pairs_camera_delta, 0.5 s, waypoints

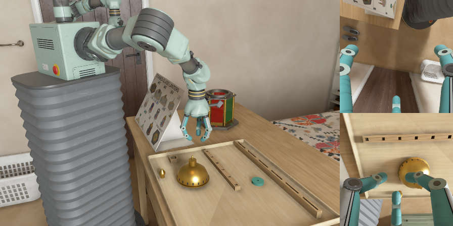R 101 85 1014, 4 93 36, -27 35 -90, 39, tips 0 -28 147, 23 14 146, -24 13 146. L -292 -389 1527, 4 93 35, -52 32 -79, 142, tips 0 82 147, 71 -41 147, -71 -41 147. Base. Camera 1371, -4 -93 -35

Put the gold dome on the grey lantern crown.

R: position x=-24 y=+49 z=-61 rotation rx=-0.1 ry=+0.4 rz=+0.3 grip=+1 thumb thumb_x=+0 thumb_y=+0 thumb_z=+0 index index_x=+0 index_y=+0 index_z=+0 middle middle_x=+0 middle_y=+0 middle_z=+0 | L: position x=+0 y=+0 z=+0 rotation rx=+0.0 ry=+0.0 rz=+0.0 | base forward=+0 left=+0 turn_left=+0.0
